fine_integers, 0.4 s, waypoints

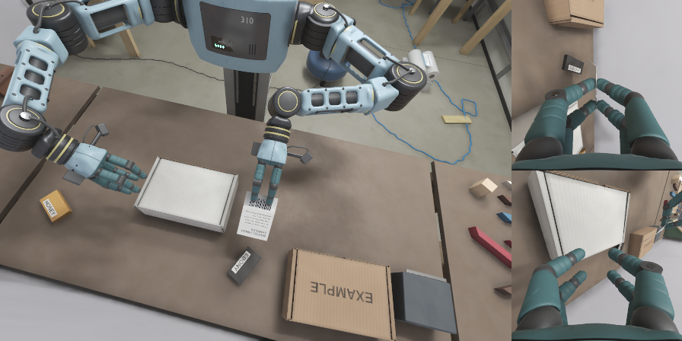R 592 -142 964, 2 68 -73, 3 73 68, 30, tips 19 -23 131, 19 23 131, -19 24 131, -19 -23 131. L 568 171 981, 87 -3 -49, 49 -2 87, 0, tips 18 5 131, 19 -8 131, -19 -6 130, -19 7 131. Base. Camera 758 163 1489, -45 -4 -89, -19 98 6
59163,-14230,96389,540,29117,11536,3038,1901,-2327,13100,1857,2331,13104,-1857,2356,13132,-1857,-2310,13080,56757,17064,98074,16004,15469,9075,0,1810,519,13099,1857,-755,13057,-1857,-648,13037,-1857,657,13076,0,0,0

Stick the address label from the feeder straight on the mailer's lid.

60267,-13997,96253,512,28930,11895,3026,1902,-2386,13105,1857,2335,13109,-1857,2387,13134,-1857,-2336,13161,54864,7133,97139,15753,15313,9245,0,1810,45,12868,1857,-323,12923,-1857,-273,12861,-1857,112,12860,-8,6,-1
